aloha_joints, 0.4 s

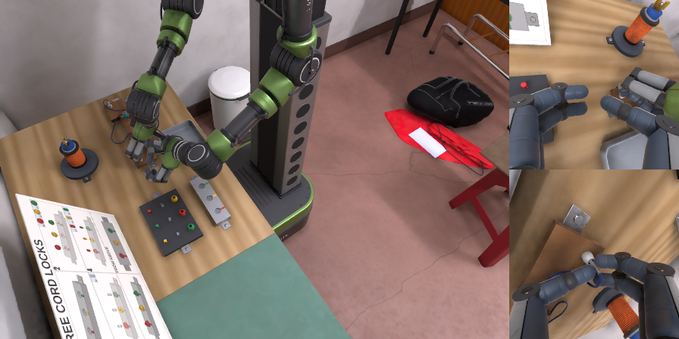R joints -38 3 73 -14 -91 7, 452 -15 29, 51 6 -86, 67 60 44, 0, tips 0 -8 128, 12 9 131, -12 5 129. L joints 7 -14 85 73 -77 28, 449 90 93, 59 -44 -67, -35 -89 27, 14, tips 0 16 130, 12 -15 130, -12 -15 131. Torso joints 799. Base. Camera 567 781 1018, -33 -45 -83, -81 58 0
[0.116, -0.237, 1.488, 1.276, -1.346, 0.488, 0.11, 0.000, 0.016, 0.130, 0.012, -0.015, 0.130, -0.012, -0.015, 0.131, -0.659, 0.061, 1.273, -0.250, -1.584, 0.123, 0.00, 0.000, -0.008, 0.128, 0.012, 0.009, 0.131, -0.012, 0.005, 0.129, 0.799, 0.000, 0.000, 0.000]

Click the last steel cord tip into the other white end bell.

[0.194, -0.318, 1.653, 1.245, -1.443, 0.545, 0.11, 0.000, 0.016, 0.130, 0.012, -0.015, 0.130, -0.012, -0.015, 0.131, -0.695, 0.056, 1.307, -0.241, -1.622, 0.150, 0.15, 0.000, -0.021, 0.130, 0.012, 0.015, 0.131, -0.012, 0.014, 0.130, 0.799, 0.000, 0.000, 0.000]
